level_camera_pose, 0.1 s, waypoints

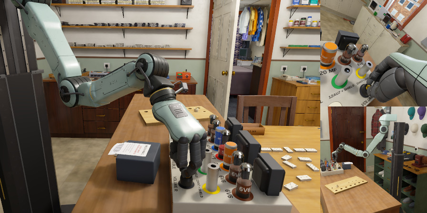R 68 287 450, 3 100 -5, 54 -5 -84, 0, tips 20 44 149, 31 64 150, 8 63 150, -13 48 80. Base. Camera 388, 0 29 96, 100 -1 0
R517572363503600495554495416000t500500500i500500500m500500500r500500500 B500500500

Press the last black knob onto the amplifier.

R517573363503600495554495416001t500505500i499498500r500500499
